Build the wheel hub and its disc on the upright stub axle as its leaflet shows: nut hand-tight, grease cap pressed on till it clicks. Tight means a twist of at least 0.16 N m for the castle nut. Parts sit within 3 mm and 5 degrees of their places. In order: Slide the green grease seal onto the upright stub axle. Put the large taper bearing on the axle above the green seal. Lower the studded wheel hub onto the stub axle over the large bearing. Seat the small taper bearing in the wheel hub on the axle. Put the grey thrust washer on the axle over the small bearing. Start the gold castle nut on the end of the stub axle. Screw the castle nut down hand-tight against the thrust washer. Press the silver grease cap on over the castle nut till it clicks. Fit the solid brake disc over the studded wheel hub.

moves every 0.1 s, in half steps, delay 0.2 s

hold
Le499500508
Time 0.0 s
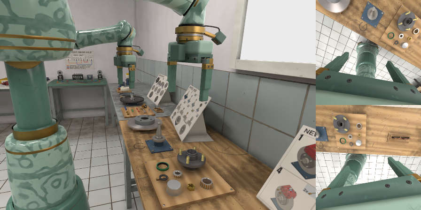C516 R519524368499600500555500417110e478465309 L466533450500600500556500417110e394482449

Le500498520
hold
hold
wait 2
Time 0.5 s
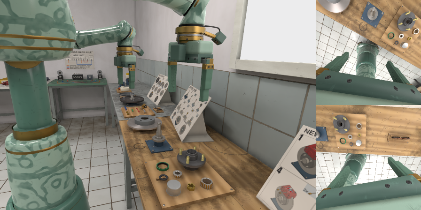C516 R520524368499600500555500417110e478465309 L467533450500600500556500417110e394482452

B501504497
B504513491
B509525482
B513537474
B516547468
L497500508 B519554463
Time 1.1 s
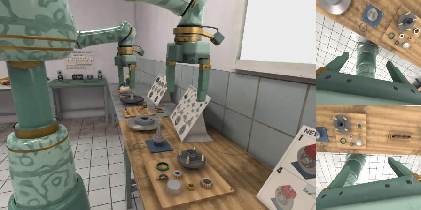C516 R517525370499600501552501415110e472465315 L467533454500600500552500415110e395482462

B521559459
B522561456
B522561456
B521559459
B519554463
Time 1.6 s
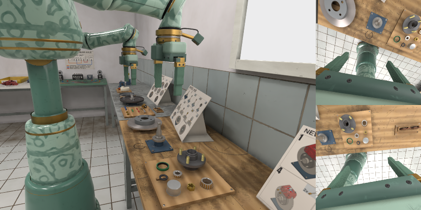C516 R507524384499600500541501409110e456465333 L468533474500600500541500409110e397482487

B516545469
B512536475
B508524483
B504512492
R499500494
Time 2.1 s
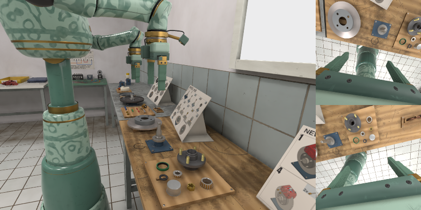C516 R499524399499600500529500404110e442465353 L472533492500600499529499404110e403482514

hold
hold
hold
hold
hold
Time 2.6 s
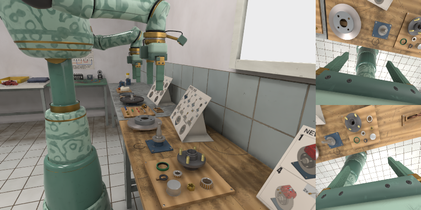C516 R498524399499600500527501404110e441465356 L472533493500600500528500404110e404482517

L497502506500504502500
L496506518498512502500
L494508538496520504500
L492510556491530507500
L491512571489538507500
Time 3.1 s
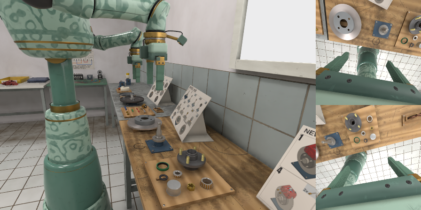C516 R498524399499600500527501404110e441465356 L472534496498600499522499403110e404482521

L489508585485544507500
L488500597483548504500e497484586
L491488610480552502500e496476596
L490478618476556498500e494468600
L493462624475556491500e490460599
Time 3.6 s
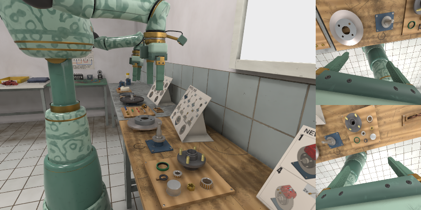C516 R498524400499600500527501404110e441465356 L470536515491599490489489401110e404480535

L495448626474556483500e486452599
L498434622474556477500e482446595
L498422616477552473500e481442589
L499412608479550470500e480438580
L500408599481546466500e477438570
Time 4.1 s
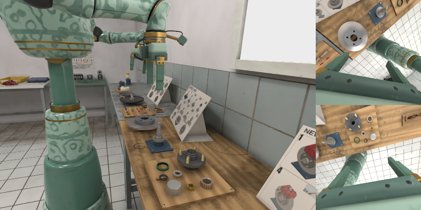C516 R498524400499600500527500404110e441465356 L469525547492596472441473424110e401469561

L499406586486540464500e476440560
L499412572489536467500e477446550
L498422558493530469500e480454540
L497434546495524473500e483462530
L499450532496516481500e488470521
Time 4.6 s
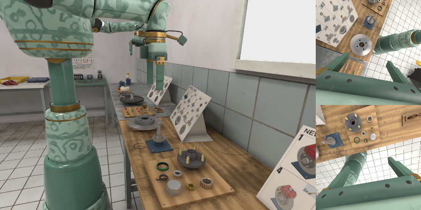C516 R498524400499600500527500404110e441465356 L469499573508590457409489461110e394451581

L500470518497510490500
hold
L500498500500500498500
hold
hold
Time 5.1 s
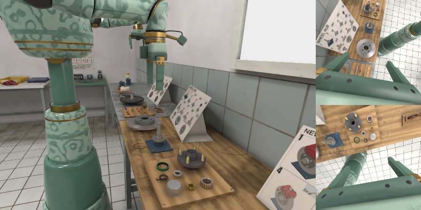C516 R498524400499600500527500404110e441465356 L469490580514587453404500471110e393447584

R501490508
R506478521
R514458542
R518442558
R521432567
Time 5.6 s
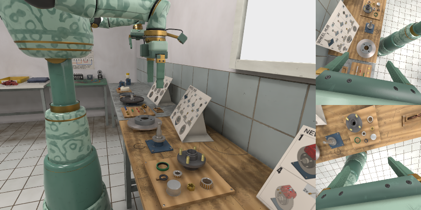C516 R499521403499600500527500404110e444465358 L469490579515587454404500470110e392447584

R523430569
R523430567500500500500
R520436560
R513452548e541486534
R509470529
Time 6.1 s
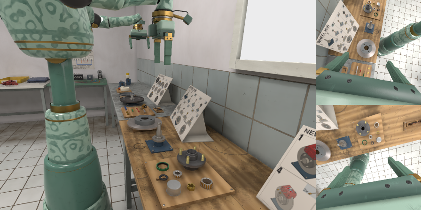C516 R505505418500600500527500404110e457462365 L469490580514587454404500470110e392447584

R505486515
hold
hold
hold
hold
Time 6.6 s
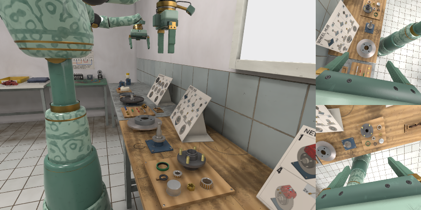C516 R507498426500600500528500404110e464459370 L469490580514587454404500470110e392447584

hold
R498502500e503498494 L498502500
R498508500e509494487 L498508500e498504504
R500516498e514496483 L500516500e497508506
R500522498e512502485 L500522500e499514506
R500530500e511512487 L500530498e499522506
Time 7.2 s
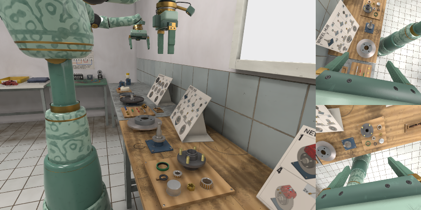C516 R507499426500600500528500404110e465459368 L469492580514587454404500470110e392448585

R500534500e511518489 L498536498e497530506
R498542500e509524489 L498542500e500536504
R498546500e507528491 L500546502e500538502
R500554500e505532492 L500554500e500542500
R500550500e505534494 L498550500e500542500
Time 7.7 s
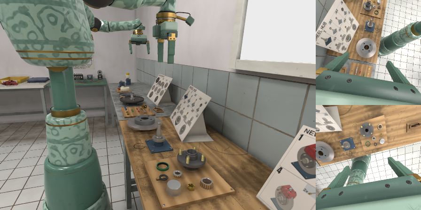C516 R507508426500600500528500404110e467462366 L469500579514587454404500470110e391454586

R500542500e505532494 L498542500e500538502
R498538500e505532494 L500538500e500536502
R498540500e505532494 L500540498e500538502
R500542498e504534496 L498542498e500538502
R500540500e504534496 L500540500e500538502
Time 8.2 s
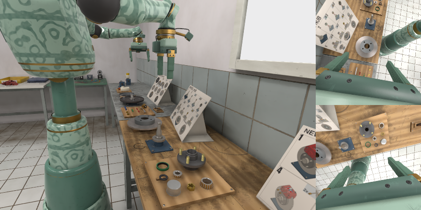C516 R507521426500600500528500404110e469473364 L469514580514587454404500470110e391466586

R500540500e504534496 L500540500e500538502
R500540500e504534496 L500540500e500538502
R500538500e504534496 L498538500e500538502
R498538500e504534496 L498538500e500538502
R498538498e502534496 L498538500e500538502
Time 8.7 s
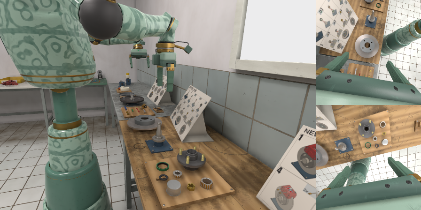C516 R507531426500600500528500404110e470480364 L469524579514587454404500470110e391475586

R498540498e502536496 L500540500e502538502
R500540500e504536496 L500540500e502538502
R500540502e506536499 L500540500e500538504
R500542500e504538498 L500542500e500540502
R498542500e504538496 L500542500e500540502
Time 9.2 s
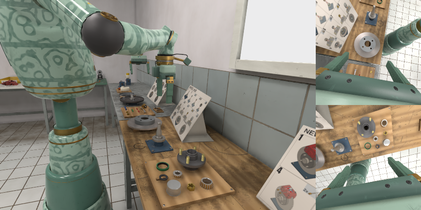C516 R507542425500600500528500404110e471489363 L469534580514587454404500470110e391485587

R498542500e504536496 L498540498e500540502
R500540500e504536496 L498540498e500538502
R500538498e504536496 L498540500e502538502
R500542500e504536496 L500542500e502538502
R500542500e504536498 L500542500e502538502
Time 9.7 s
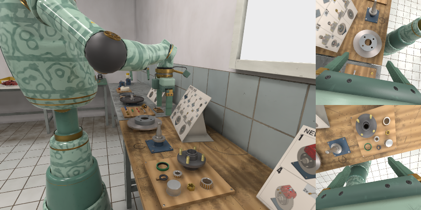C516 R507553426500600500528500404110e472499362 L469546579514587454404500470110e391495588

R500538500e504534498 L500536500e502536504
R498538500e504536496 L498538500e500536504
R498538500e506536497 L498538500e500538504
R500540500e506536497 L498542500e502540504
R500540500e506536497 L500540500e502538504
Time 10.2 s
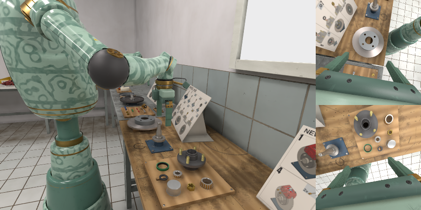C516 R507565425500600500528500404110e473510361 L469557580514588454405500470110e391507589

R500542498e506538497 L500540500e502538504
R500542498e506538497 L500542500e502540504
R498542500e506538497 L500544498e502540504
R498542500e506538499 L498542498e502538504
R500540500e506536499 L498538500e500536504
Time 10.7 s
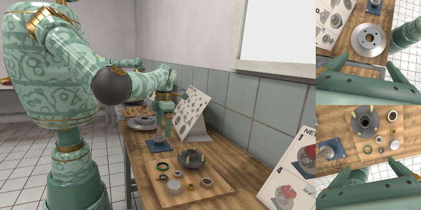C516 R507575425500600500528500404110e475518361 L469567580514587454405500470110e391516589

R500536500e508534497 L500536500e501534506
R500540500e508536497 L500540500e501536506
R500542500e508536497 L500540500e501536506
R498536500e508534497 L498536500e499534506
R498528500e511530495 L498530500e499530508
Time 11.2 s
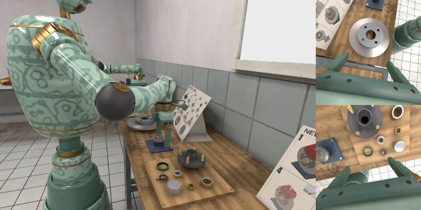C516 R507587425500600500528500404110e477530360 L469579580514587454405500470110e390527591

R500522500e511524495 L498524500e499524508
R500518500e506514497 L500516500e502514504
Re504504498 Le502506502
hold
L498502498
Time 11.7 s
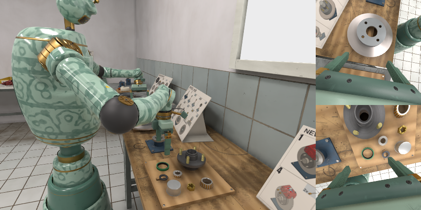C516 R507593426500600500528500404110e479535359 L469586580514588454405500470110e390532592

hold
hold
hold
R500516500500500500490
R500534500500500500469
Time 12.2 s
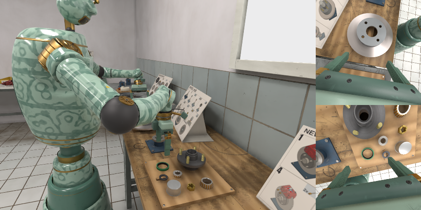C516 R507593425500600500528500404110e479535359 L469586579515587454405500470110e390532593

R502556502
R504570502500500498487
R502574502
R500568502
R500554502
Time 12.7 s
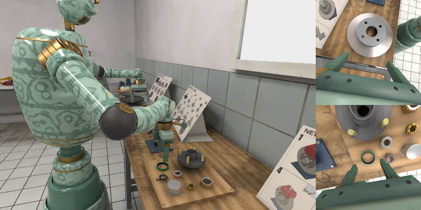C516 R508608426500600500528500404066e477542361 L469586579515587454405500470110e390532593

R500538500
R500518500
R498506500
hold
R500500498500500500477
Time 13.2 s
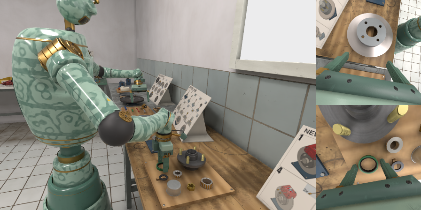C516 R508617426500600500528500404066e475545363 L469586579515587454405500470110e390532593

hold
hold
hold
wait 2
R498484500
R498466500
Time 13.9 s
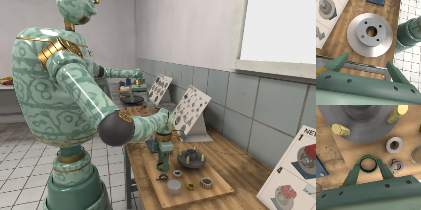C516 R508617426500600500528500404055e475545363 L469586579515587454405500470110e390532593

R500440502
R500416502
R498400504
R497398510
R497404528
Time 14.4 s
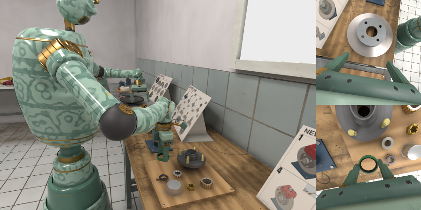C516 R508602426501600500528500404055e477540361 L469586579515587454405500470110e390532593

R495414550
R490434575
R489456591
R488480601
R489496603
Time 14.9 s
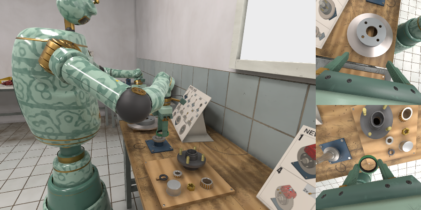C516 R506580441500600500528500404055e489530371 L469586579515587454405500470110e390532593

R487502605e522514597
R487504605
R488506601
R490506594
R493504570
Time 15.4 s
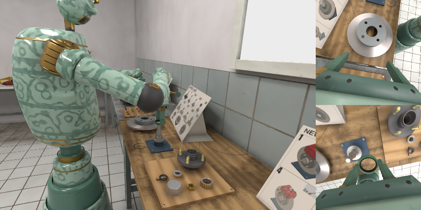C516 R504580469500600499528499404055e496531397 L469586579514588454405500470110e390532593

R493502546
R496500522
hold
hold
hold
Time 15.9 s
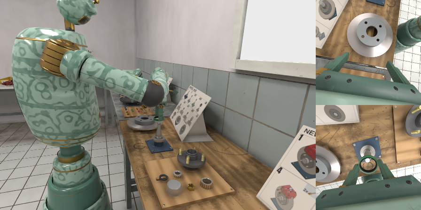C516 R503581480500600500528500404055e496531408 L469586579515587454405500470110e390532593

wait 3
R502512500
R502528502e490526503
R502550502
R502566502
R500578500
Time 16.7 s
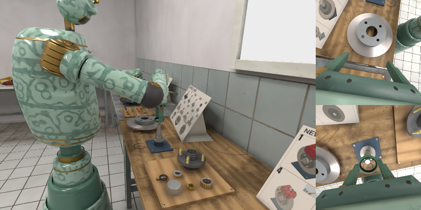C516 R503584480500600500528500404055e495534408 L469586579515587454405500470110e390532593

R498580500
R498566500
R500548500
R500530500
R500522500
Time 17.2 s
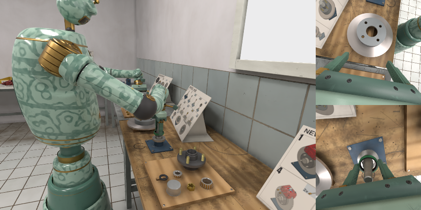C516 R503603480500600499528499404055e489545409 L469586579515587454405500470110e390532593

hold
hold
hold
R498500500500500500511
hold
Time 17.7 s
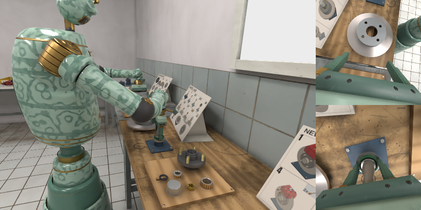C516 R503608480500600500528500404055e488547410 L469586579515587454405500470110e390532593

hold
hold
R500498500
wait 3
R498484498
R498464498
R500436500
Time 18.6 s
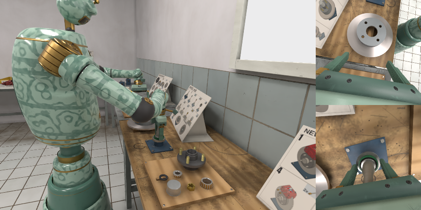C516 R503607480500600500528500404066e488547409 L469586579515587454405500470110e390532593

R500412500
R500396498
R503396492e529442493
R520424464e519458470
R537458433e510476441
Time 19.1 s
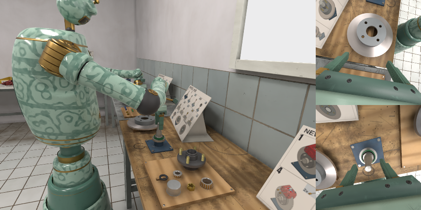C516 R503590480501600500528500404066e493538408 L469586579515587454405500470110e390532593

R547488412
R552506405
R552514405
R552516405500500500503
R554514405e479508431
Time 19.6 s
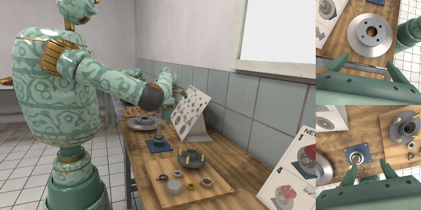C516 R513580463500600500528500404066e495532393 L469586579515587454405500470110e390532592

R552514405e478508439
R552514405e480502444
R552512405e479498450
R552512403e480498456
R552514403
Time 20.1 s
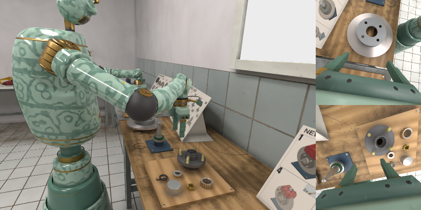C516 R528584436500600501528501404069e488533373 L469586579515587454405500470110e390532593

R552514405
R552514407
R552520409
R547532414
R535558437
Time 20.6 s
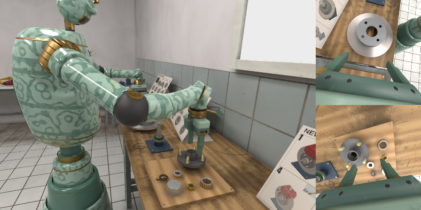C516 R541588410500600501528501404069e484532364 L469586579515587454405500470110e390532593

R520578464
R507570487
R502546498
R500522502
hold
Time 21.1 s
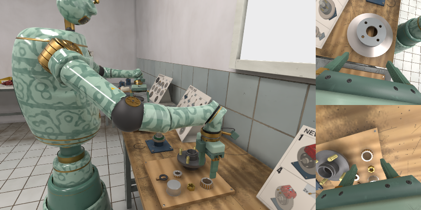C516 R548603398500600501528501404069e483537367 L469586579515587454405500470110e390532593

hold
R498500502
hold
hold
hold
